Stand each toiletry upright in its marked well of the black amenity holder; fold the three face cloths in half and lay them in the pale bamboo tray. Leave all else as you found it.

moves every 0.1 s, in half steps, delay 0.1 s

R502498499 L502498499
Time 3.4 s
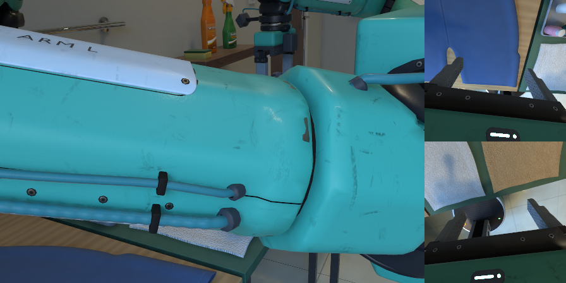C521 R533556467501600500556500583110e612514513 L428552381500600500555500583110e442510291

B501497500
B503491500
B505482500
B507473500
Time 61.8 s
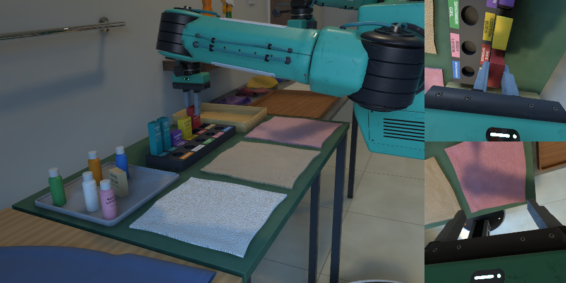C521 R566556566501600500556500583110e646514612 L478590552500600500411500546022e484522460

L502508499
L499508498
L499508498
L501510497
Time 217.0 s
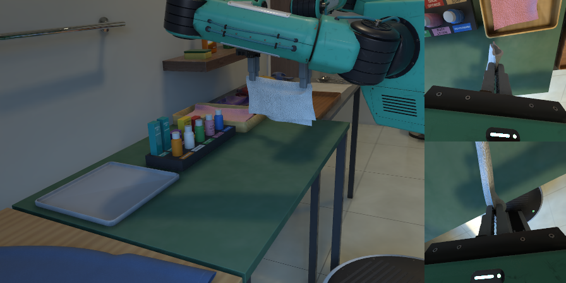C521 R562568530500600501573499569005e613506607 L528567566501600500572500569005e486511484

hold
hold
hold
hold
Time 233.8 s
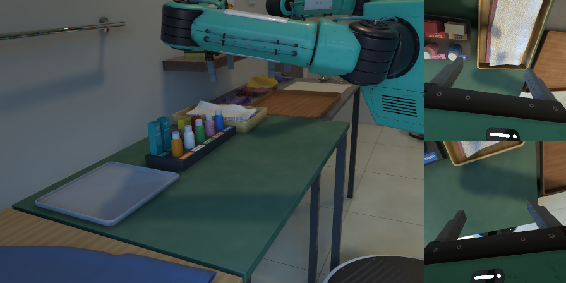C521 R553566576500600500554500584110e632514623 L505564578508598516550482585110e484517480

R553474494500508500500 L540474426491506504500e498480461
R556474494499508498500 L538476423492506503500e499486458
R555476497499508498500 L535480422492506503500e499492458
R555476500500508500500 L532480421492504505500e498494453
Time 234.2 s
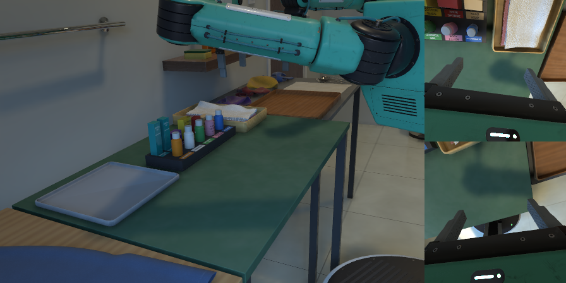C521 R564560575500600500560500580110e640510626 L513559562505599510555488583110e484513470

R556478502500508500500e544484512 L534480420492504505500e500494457
R557478503499508498500e545484511 L534480420492506503500e502494456
R554478503499508498500 L532482424492506503500
R553482504500508500500 L530482425492506503500
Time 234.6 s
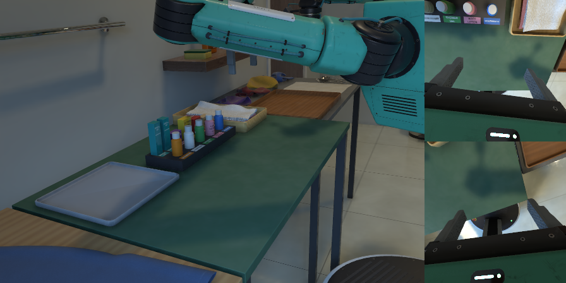C521 R576556575500600500565500576110e650506629 L520555545502600505558495581110e484511459

R545484504500506500500 L526484438492504503500
R535486503500506500500 L522486450495504503500
R525490502 L516492466497502502500
R517494501 L510494479
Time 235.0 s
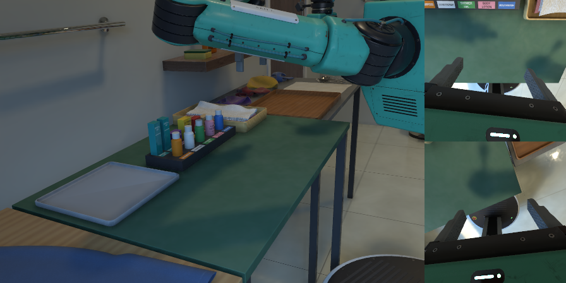C521 R584553576499600500568501573110e658505631 L525552533500600501561499579110e485511451

L505496489497500499500
hold
hold
hold
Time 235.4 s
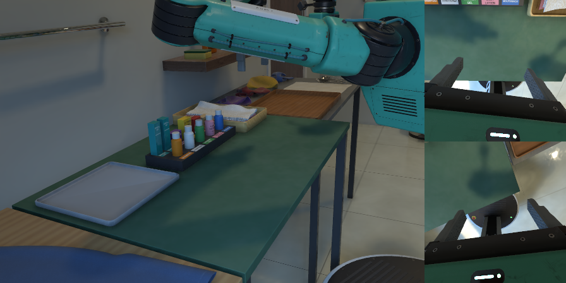C521 R585552576499600500568500573110e660505631 L526552531500600500561500580110e485511449

hold
hold
hold
hold
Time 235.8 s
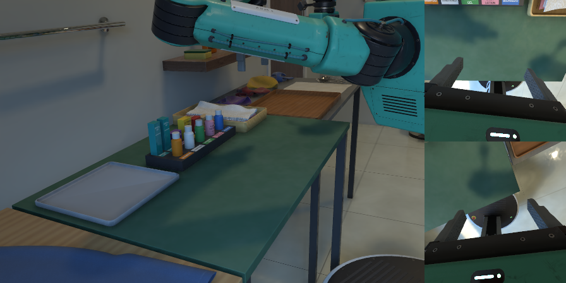C521 R585552576500600500568500573110e660505631 L526552531500600500561500580110e485511449

hold
hold
hold
hold
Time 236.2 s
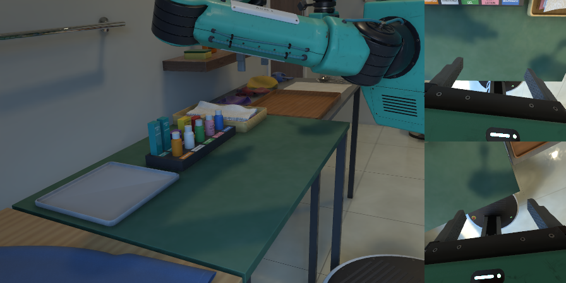C521 R585552576500600500568500573110e660505631 L526552531500600500561500580110e485511449

hold
hold
hold
hold
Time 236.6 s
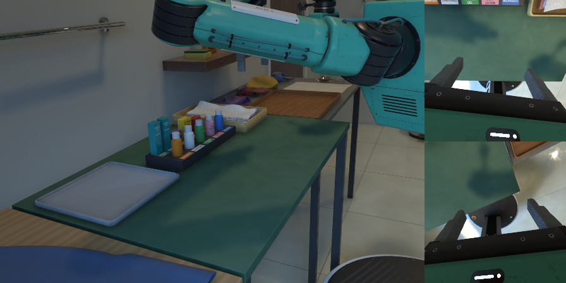C521 R585552576500600500568500573110e660505631 L526552531500600500561500580110e485511449

hold
hold
hold
hold
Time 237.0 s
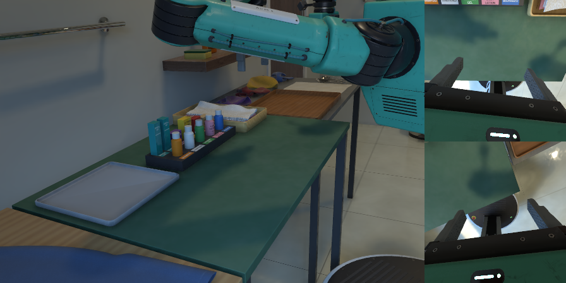C521 R585552576500600500568500573110e660505631 L526552531500600500561500580110e485511449

done
